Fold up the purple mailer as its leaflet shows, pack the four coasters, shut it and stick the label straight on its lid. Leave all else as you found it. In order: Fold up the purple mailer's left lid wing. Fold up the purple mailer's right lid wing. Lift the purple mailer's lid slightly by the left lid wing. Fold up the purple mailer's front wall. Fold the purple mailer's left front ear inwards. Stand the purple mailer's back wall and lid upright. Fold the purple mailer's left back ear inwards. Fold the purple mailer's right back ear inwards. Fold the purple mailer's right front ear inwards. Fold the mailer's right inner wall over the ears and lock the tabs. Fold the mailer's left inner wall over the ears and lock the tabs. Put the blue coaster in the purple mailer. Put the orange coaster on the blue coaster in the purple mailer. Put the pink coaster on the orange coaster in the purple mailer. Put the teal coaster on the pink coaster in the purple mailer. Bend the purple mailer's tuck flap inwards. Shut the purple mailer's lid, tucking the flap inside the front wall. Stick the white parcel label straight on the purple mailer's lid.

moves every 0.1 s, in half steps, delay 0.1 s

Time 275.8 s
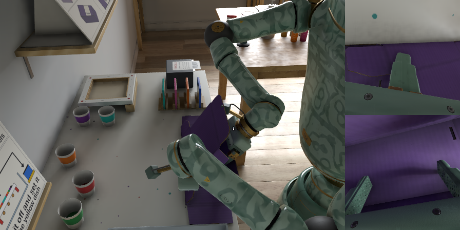C537 R523662414430572500499499600104e534592474 L504654387500584554501446584000e563627321

L464508482e486498515
L466514490
L473518490496500500500
L480522482494500501500
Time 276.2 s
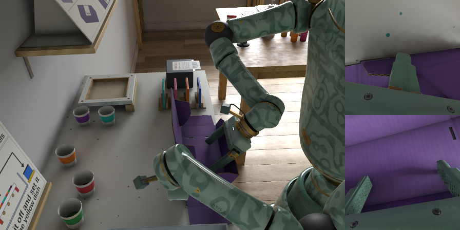C537 R522662414430572500499499600104e534592473 L498656382501584555501445584000e561626323

L489526474491500501500
L499522475
L509512483496498500500
L526504489499496503500
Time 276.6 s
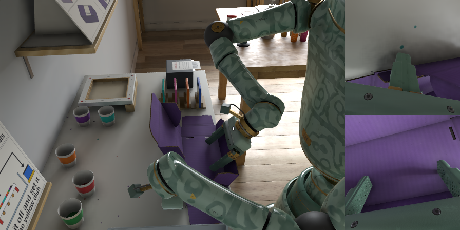C537 R522662414430572500499499600104e534592474 L496660377501586551501449586000e561626323

L545502494500496507500
L549502501499492514500
L541500511498486524500
L532500518497484530500e566538489
